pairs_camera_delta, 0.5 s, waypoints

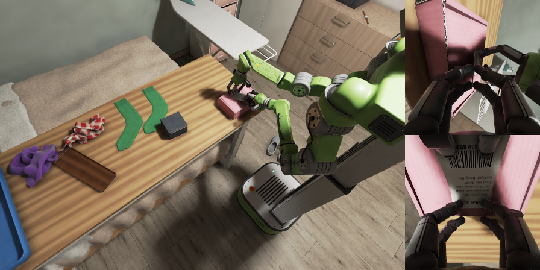R 203 -283 1331, -12 45 88, -78 50 -36, 29, tips 19 -23 147, 18 22 146, -18 23 147, -18 -23 146. L 271 -222 1278, -54 -31 78, -31 -79 -53, 0, tips 18 10 146, 18 -5 146, -18 -6 145, -18 8 146. Base. Camera 1057, 5 -53 -85

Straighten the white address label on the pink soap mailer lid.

R: position x=+0 y=+3 z=+6 grip=+1 thumb thumb_x=+0 thumb_y=+0 thumb_z=+0 index index_x=+0 index_y=+2 index_z=+1 middle middle_x=+0 middle_y=+0 middle_z=+0 ring ring_x=+0 ring_y=+0 ring_z=+0 | L: position x=+1 y=+0 z=-4 rotation rx=+0.0 ry=+0.0 rz=+0.0 grip=+13 thumb thumb_x=+0 thumb_y=+5 thumb_z=+0 index index_x=+0 index_y=-10 index_z=+1 middle middle_x=+0 middle_y=-11 middle_z=+2 ring ring_x=+0 ring_y=+5 ring_z=+0 | base forward=+0 left=+0 turn_left=+0.0
